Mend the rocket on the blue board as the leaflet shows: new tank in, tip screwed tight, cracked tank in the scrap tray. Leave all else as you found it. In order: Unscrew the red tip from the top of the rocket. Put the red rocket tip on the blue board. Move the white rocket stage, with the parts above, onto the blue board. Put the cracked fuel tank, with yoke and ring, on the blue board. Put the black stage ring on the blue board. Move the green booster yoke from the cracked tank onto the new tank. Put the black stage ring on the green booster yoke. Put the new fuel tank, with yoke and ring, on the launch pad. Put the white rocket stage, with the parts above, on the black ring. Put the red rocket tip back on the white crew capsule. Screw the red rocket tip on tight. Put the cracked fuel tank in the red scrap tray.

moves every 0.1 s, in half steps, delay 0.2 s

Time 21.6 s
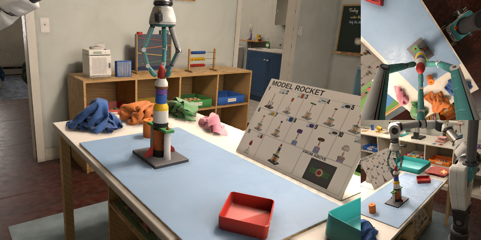C516 R486537523500600500425500566031t500478699i519511699m480511699e472457435

R496498501500614500500t500503500i498499500m502499500
R496498501500576500500t500505500i496498500m504498500
Rt500505500m504498500
Rt500501500i497498500m504498500
Rt500504499i496498499m505497499
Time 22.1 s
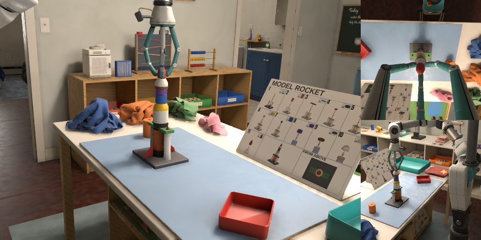C516 R486537523500600500495500600025t500481700i516510699m483510699e469452436

Rt500512496i487492495m514492495
R496498501500494500500t500520493i478487491m522487490
R496498501500470500500t500521492i477487490m524486489
R496496501500438500500
R496496501500402500500t500519493i478486490
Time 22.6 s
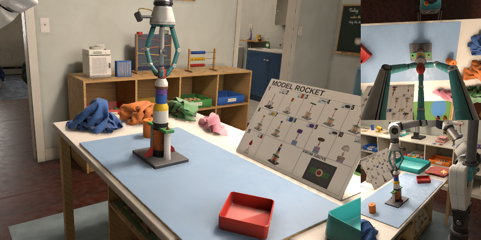C516 R486537522500600500497500600020t500483699i514508699m486509699e469452436

R496496501500376500500i479485490
R496496501500358500500e515528494
R496496501500352500500
R496496501500350500500
R496496501500348500500
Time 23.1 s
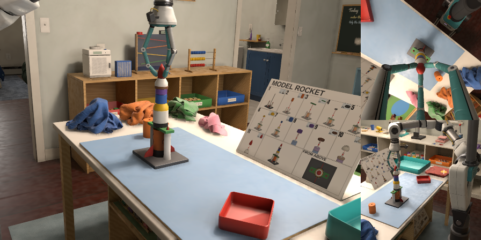C516 R486537522500600500432500573020t500483699i513509698m486508699e471456435

R496496501502348499500
R496496501502348499500e511526496
R496496501502348499500
R496496501499348498500
R496496501499348498500i479484490
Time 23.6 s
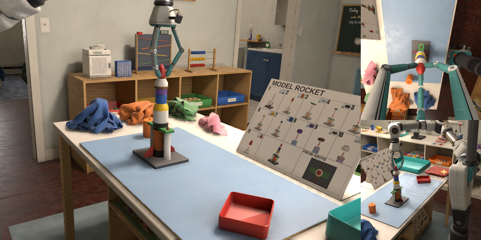C516 R486537522499600500402499478020t500483699i513509698m486508699e474462434

R494496502500348500500e508522499
R496496501500348500500
R496496501500348500500
R496496501500348500500
R496496501500348500500e507520497
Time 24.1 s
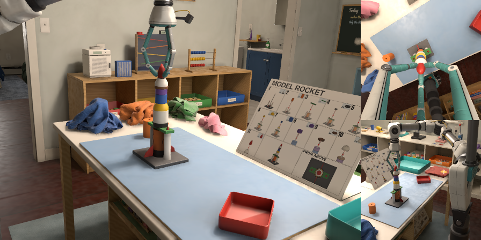C516 R486537522500600500469500405020t500484698i514508698m486508699e475466434

R496496501500348500500
R496496501500348500500
R494496502500350500500
R496496501500350500500e506520493
R496496501500348500500
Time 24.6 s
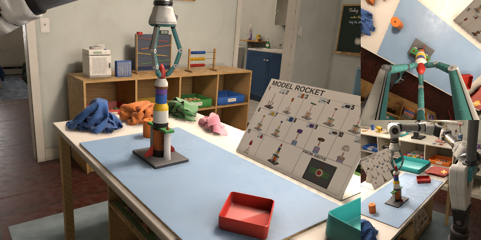C516 R486537522500600500566500425020t500484698i514509698m486509699e477470435

R496496501500348500500
R496496501500348500500e505518496
R496496501500348500500
R496496501500348500500
R496496501500350500500e504516500
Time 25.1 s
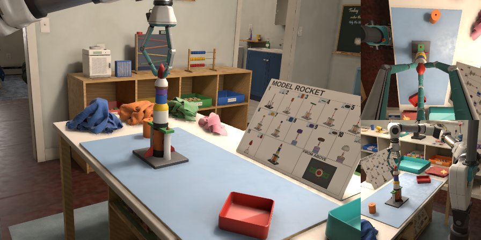C516 R486537523500600500598500519020t500484698i513508698m486508699e478473435

R496496501500364500500t500518494i479483490
R496496501500386500500t500514496i484487493m518490493
R496496501500424500500t500505499i494496498m506497498
R496496501498458501500t500500499i500501500m500501500
Rt500499499i501501500m499501500
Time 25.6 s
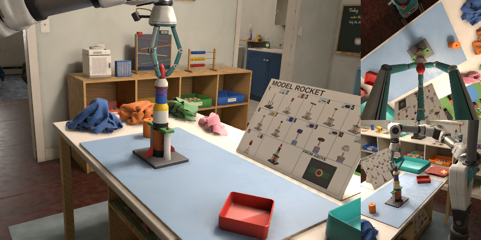C516 R486537523500600501544499590020t500483699i514508698m485508699e478476435

Rt500499500i502501500m499501500
Rt500498500i502501500m499501500
hold
Ri501500500
Ri502500500m499501500
Rt500499501m498501500
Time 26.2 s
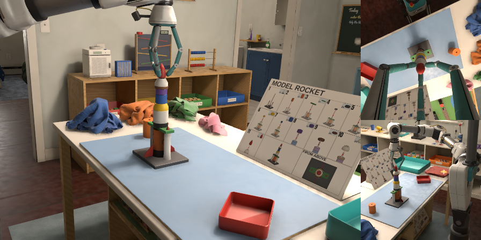C516 R486537523500600500533500595028t500479698i517510699m482510699e479476435

Ri502501500m498501500
R496498500500506500500m499501500
R496498500500530500500t500499500
R497498499500562500500
R498498501499598498500e497490493
R498498501499626498500
R496496501499642498500
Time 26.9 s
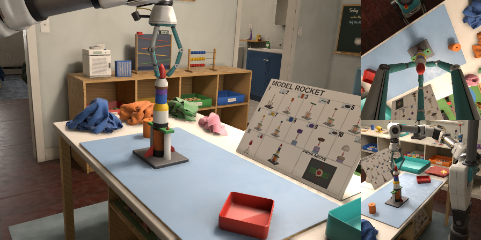C516 R486537523499600500550500587031t500478699i519511699m481511699e479476435

R496498501500648500500e496486495
R496498501502650499500
R496498501502650499500
R496498500500652500500
R497496499500652500500e496486495
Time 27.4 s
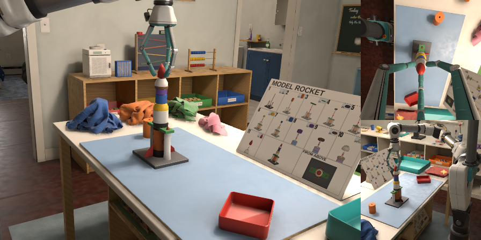C516 R486537523500600500600500508031t500477699i519511699m481511699e478473435

R498496501500652500500
R496496501500652500500
R496498501500652500500e495484498
R498498501500652500500
R496498501499652498500
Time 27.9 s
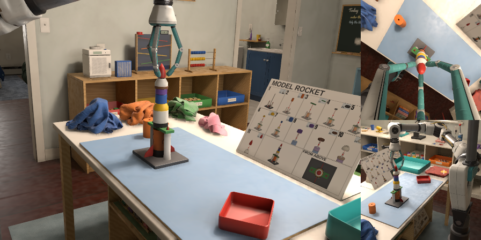C516 R486537523500600500557500418031t500477699i519511699m481511699e477470434

R496498500499652498500e493482498
R496498500500652500500
R497498499500652500500
R497498499500652500500e492480497
R498496501500650500500
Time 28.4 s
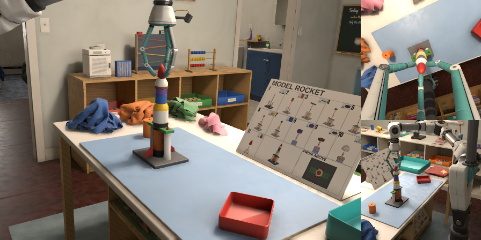C516 R486537523500600500458500409031t500477699i519511699m481511699e475466434

R496496501500650500500
R496496501500652500500e492480501
R496498501500652500500
R496498501500652500500e488474502
R497498499500652500500
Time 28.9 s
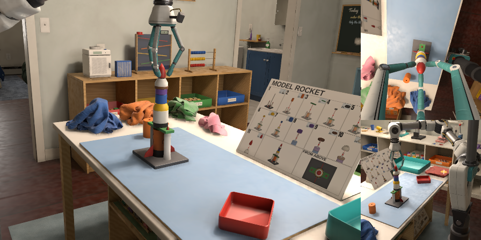C516 R486537523500600500401500490031t500477699i519511699m481511699e474462434

R498498501500652500500
R497496499500652500500
R496496501500648500500e487474505
R496498501500636500500
R496498501500614500500t500502500i499499500m502499500
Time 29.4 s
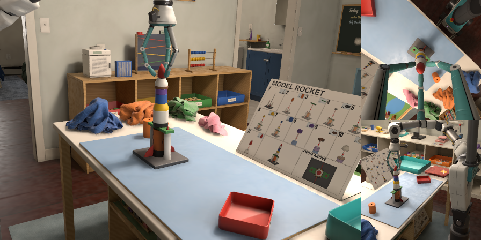C516 R486537523500600500441500581031t500477699i519511699m481511699e471457435

R498498501500578500500t500505500i497498500m504498500
Rm504498500
Rt500505500i497498500m504498500
Rt500499500i497498501
R496498501500500500500t500504498i496498499m505497498
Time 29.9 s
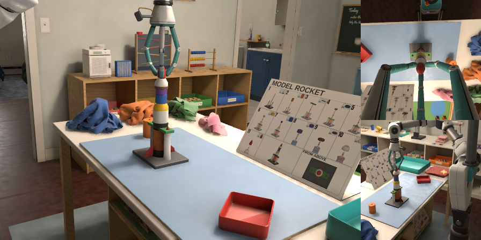C516 R486537523500600500499500600024t500481700i516510699m484510699e469452436

R496498501500494500500t500511496i488493495m513492495
R496498500500468500500t500518494i481489491m520488491
R496496500500438500500t500518494i480488491m521487491
R496496500500402500500t500514495i486490494m517490493
R496496501500376500500t500513496e513524495
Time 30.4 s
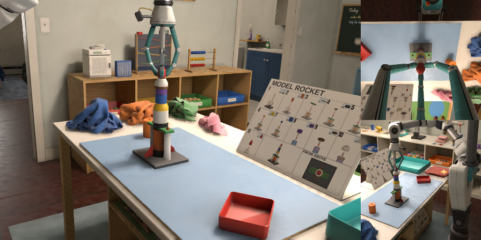C516 R486537523500600500491500600020t500483699i513509698m486508699e469453436

R496496501500360500500
R496496501500352500500
R496496501500350500500
R496496501500348500500
R496496501500348500500t500516495i483488493m519489492e511526496
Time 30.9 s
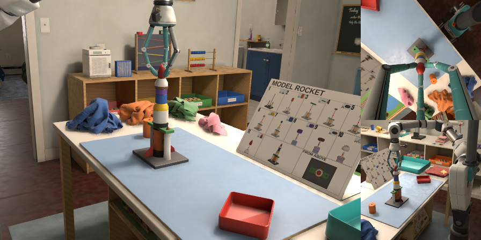C516 R486537523500600500418500558020t500483699i514509698m486508699e472457435

R496496501500348500500t500518494i481486491m522488491
R496496501500348500500t500519493i478485490m524486490
R496496501502348499500
R496496501502348499500t500513496i485489494m515490494e509522495
R496496501502348499500t500515496i483487493m518489493
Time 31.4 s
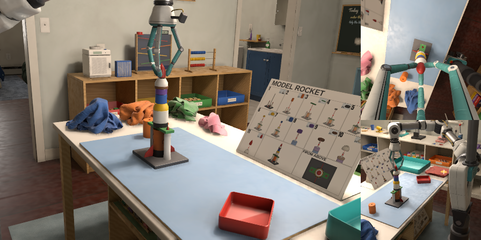C516 R486537523500600500409499459020t500483698i514509698m487508699e474462435

R496496501499348498500t500513497i485489494m516490494
R496496501500348500500t500515495i482487492m518488492
R496496501500348500500t500517494i479485491m520486491e508522499
R496496501500348500500t500519493i477484489m523485489
R496496501500348500500
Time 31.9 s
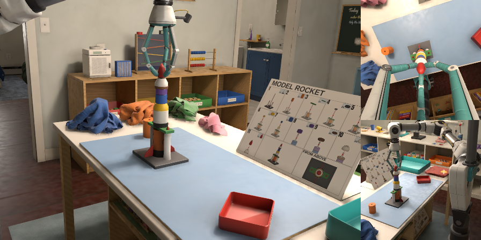C516 R486537522500600500489500401020t500484699i514509699m486509699e476467434

R496496501500348500500
R496496501500348500500t500512496i485488493m516489493e506518498
R496496501500348500500t500514496i483486492m519488492
R496496501500348500500t500516495i481485491m521486491
R496496501500348500500t500518493i478483489m524485489
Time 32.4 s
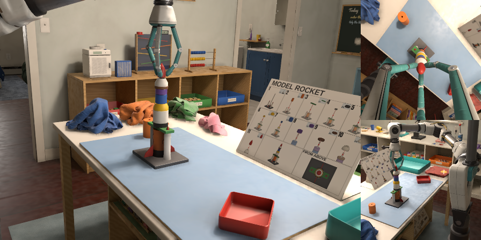C516 R486537522500600500580500440020t500484699i514509699m486508699e477471434

R496496501500350500500e505518496
R494496502500350500500m524486489
R494496502500348500500
R494496502500350500500e504514499
R496496501500364500500
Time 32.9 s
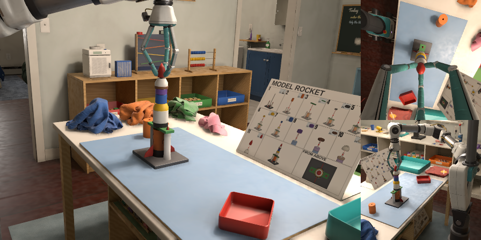C516 R486537522500600500592500538020t500483698i514509698m486508699e478474435

R496496501500386500500t500514496i484487493m518489493
R496496501500422500500t500505499i494496498m506496498
Rt500499500i500501500m500501500
Ri501501500m499501500
Rt500499500i502501500m499501500
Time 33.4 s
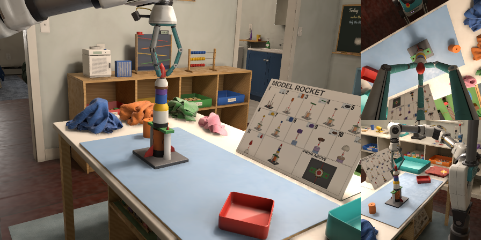C516 R486537523500600500537500593021t500482699i514509699m485508699e479476435

Rt500499500i502500500m499501500
hold
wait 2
R496498500500528500500
R496498500500560500500
R496496500500594500500i501501500m499501500e498492494
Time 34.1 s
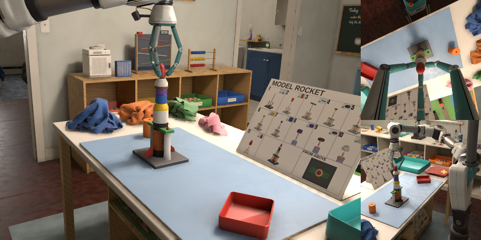C516 R486537523500600500533500594026t500480699i516510699m483509699e479476435

R496496501500618500500t500499500i502501500m498501500
R498498501500632500500
R498498501500638500500t500499500m499501500e497488497
R498498501500640500500t500499500i501500500
R496496500500642500500t500499501i501500501
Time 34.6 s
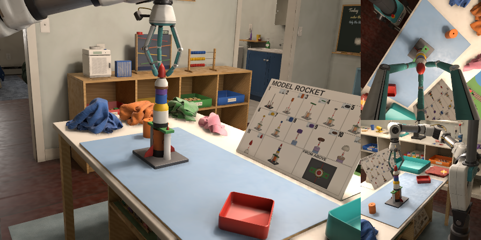C516 R486536523500600500581500559029t500479699i518511699m481510699e478475435

R496498500500642500500
R496498500500642500500t500499500e497488497
R498498501500642500500
R496496501500640500500m499500500
R496498501500640500500e495484498
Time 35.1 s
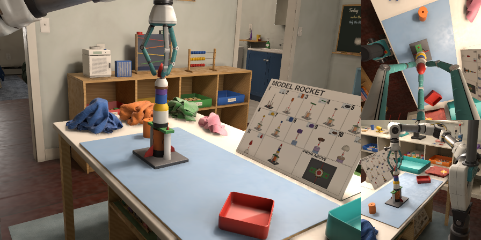C516 R486537522500600500595500467031t500478700i519511700m481511699e477472434

R496498501500642500500
R498498501499642498500
R496496501500640500500
R497498499500626500500e494484496
R497498499500606500500t500502500i497498500m502499500
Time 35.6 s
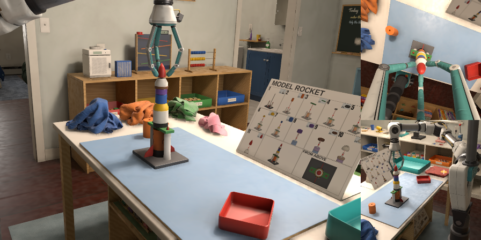C516 R486536523500600500527500404032t500477699i519511700m480511699e476469434

R496498500500572500500t500504500i495497500m504498500
Rm504498500
Rt500504500i499500499m504498500
Rt500500501i497499499m501499500
Rt500504499i492496497m506497498
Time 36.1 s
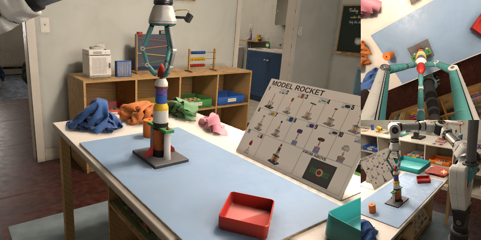C516 R486537523500600500462500408025t500481699i517509700m484509699e475466434

Rt500506497i488493496m509495496
Rt500505498i490495497m507496497
Rt500505498i489494496m508496497
Ri489494497
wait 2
R496496501499470498500
R496496501499440498500
R496494501500404500500
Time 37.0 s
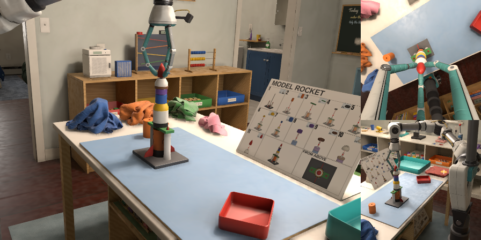C516 R486537522500600500460500408021t500483698i515509699m486508699e475466434

R496494501500382500500
R496494501500366500500e506516498
R496494501500360500500i489492496m509497497
R496494501500358500500t500504499i490492496
R496494501500356500500i491492496
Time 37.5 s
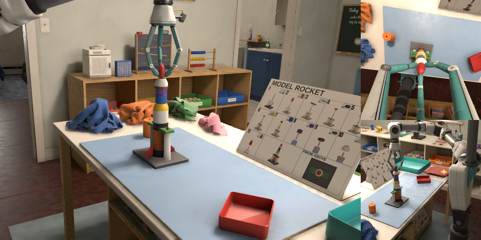C516 R486537522500600500529500404021t500483698i515510700m485507699e476469434

R496494501500356500500e506518498
R496494501500356500500t500505499i489491496m511497497
R496494501500356500500t500507498i488491495m513496496
R496494501500356500500t500508498i487490494m515496495e504514500
R496492501500356500500
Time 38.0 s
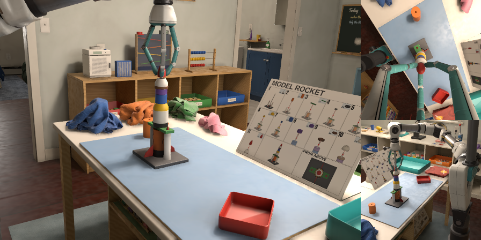C516 R486536522500600500596500471021t500483699i515509699m485508699e477472434

R496492501500360500500
R496496501500372500500m513495496
R498500501500392500500i484492494m511494496
R498498501500428500500
R497498499500460500500
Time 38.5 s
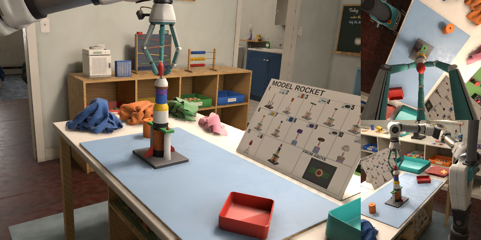C516 R486536523500600500580500560021t500483699i516507699m487508698e478474435

Rt500506498i486493495m509496497
Rt500504499i489494496m507497498
hold
Rt500505499m507497498
R496496501
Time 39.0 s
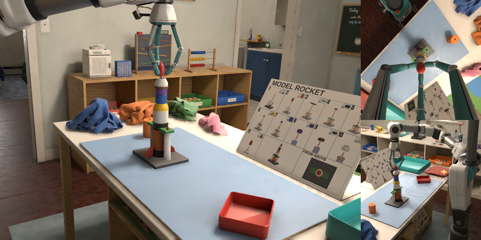C516 R486536523500600500563500578021t500482699i516508699m486508698e478476435

R503486501499504498500
R513478499499510498500
R546488498500530500500e498494501
R581508495500552500500e500500506
R615532493500574500500
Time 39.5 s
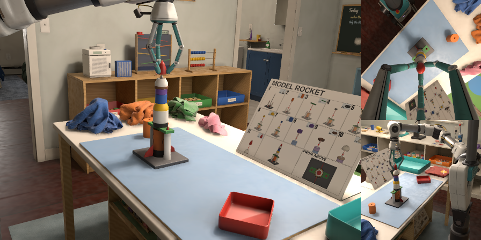C516 R488534523500600500565500576021t500482699i516508699m486508699e478475435

R629550492499590498500
R625568491499600498500
R612582492499604498500
R593598492501606497500t500507498i486493495m509495497
R574610493501606497500t500508498i485492495m510494497
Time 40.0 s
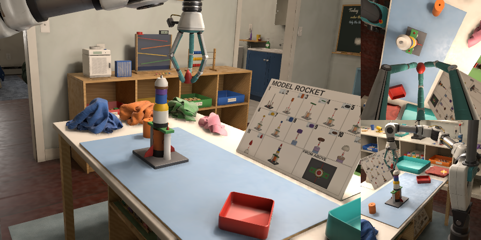C516 R510542521499600500595501531021t500482699i516508699m486508699e479477437

R558622495501606497500i484492494m511494496
R545628496501606497500i485492494
R533636498501606497500t500508497m512495496
R525644499501606497500
R517652500499602498500e500568522
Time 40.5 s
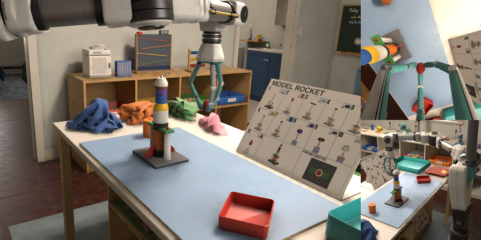C516 R524566520499600500591501460021t500482699i514508699m485507699e481488441

R513654499499596498500
R506634500501572497500
R502606499501546497500
R499566498t500508498i486491495
Rt500504499i491493496m508498497
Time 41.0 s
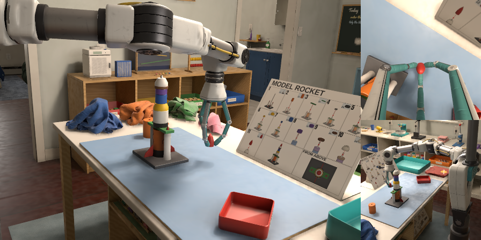C516 R528595520500600500550500413021t500482698i514508699m485507699e481501446

hold
Rt500505499m508498498
Ri489494496
hold
hold
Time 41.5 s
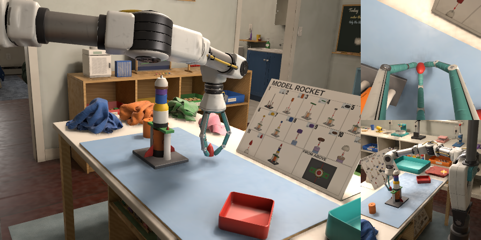C516 R528601520501600500544500410021t500482699i515507699m486508699e481505446

R496508501
R496518501
R496522501
R498518501
R497510499
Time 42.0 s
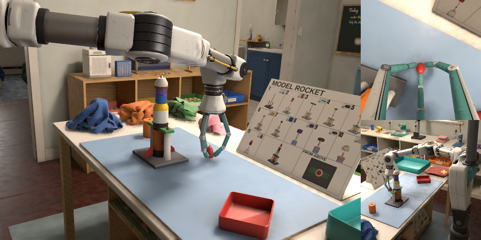C516 R528603520501600500544500410021t500482699i515508699m486508699e481506447

hold
R496500500
hold
hold
Rt500503500i495497499m504498499
Rt500501500i500500501m500500501
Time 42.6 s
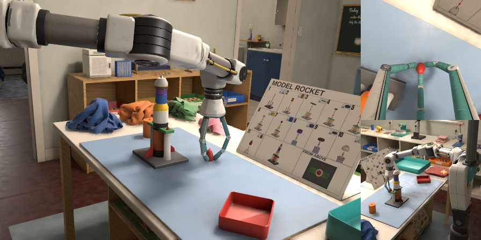C516 R528606520501600500544500410021t500482699i515508699m486508699e480508447

Rt500499500i501500500m499501500
Rt500498499i501500499m499501499
Rt500497500i501501499m498501499
Rt500497500i502501500m497501500
Rt500496500i504503500m495503500
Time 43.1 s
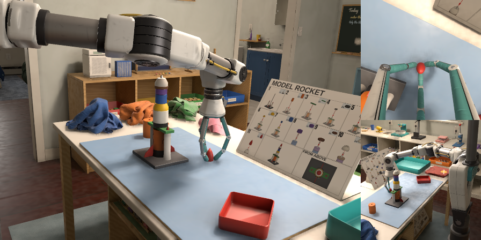C516 R528606520501600500544500410025t500480699i517509699m484509699e480508447

Rt500497500m496503500
Ri503502500m497503500
Rt500499501m499501501
Ri501501501
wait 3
R498468501
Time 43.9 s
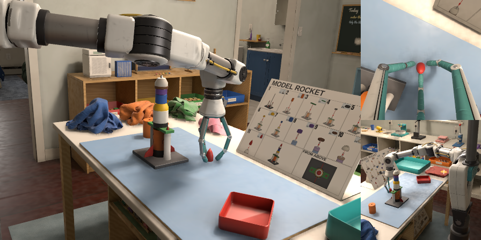C516 R528606520501600500544500410037t500475700i522512700m479512700e480508447

R498436501500502500500t500499500i501501500m498501500
R498398501500516500500
R496374500500534500500t500498500m498501500
R492358501500560500500t500497500i502501500m498501500
R489350500500582500500
R483350500500598500500t500497500i503502500m497502500
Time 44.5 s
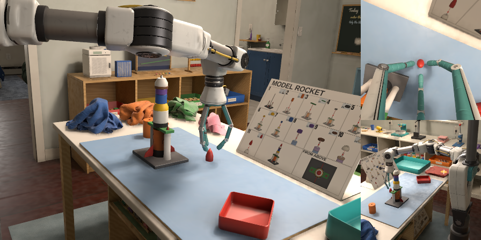C516 R528593520501600500538500408040t500474700i523513700m477513700e481501445

R481354501500604500500i501501500m498501500
R475362501499608503500t500497500i503502500m497502500e493432498
R468368501499608503500i502501500
R460374502499610503500t500497500i503502500m497502500
R450376504500608500500m499501500
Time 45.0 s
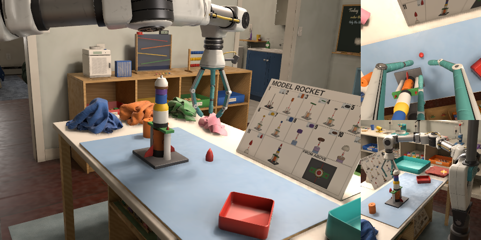C516 R526565520501600501476501403048t500469700i526515700m473515700e481487442

R435384503500610500500t500497500i503502500m497502500
R420394504500608500500m498501500
R400412506498608501500t500497500i503501500m497501500
R381428507499608503500e486450480
R364450509499604503500
